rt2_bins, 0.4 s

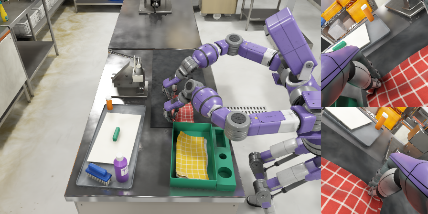R 686 -146 23, -2 0 -100, 99 12 -2, 0, tips 14 36 126, 21 49 125, 3 51 126, -13 47 121. L 663 27 22, -2 0 -100, -99 -11 2, 0, tips 15 -37 126, 22 -51 126, 4 -50 126, -13 -47 122. Base. Camera 607 1087 958, 8 -77 -63, -99 -11 0

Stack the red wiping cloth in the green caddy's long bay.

0 120 127 153 128 128 128 255 128 128 128 128 128 128 128 128 128 128 128 128 122 128 152 128 128 128 255 128 128 128 128 128 128 128 128 128 128 128 128 128 128 128
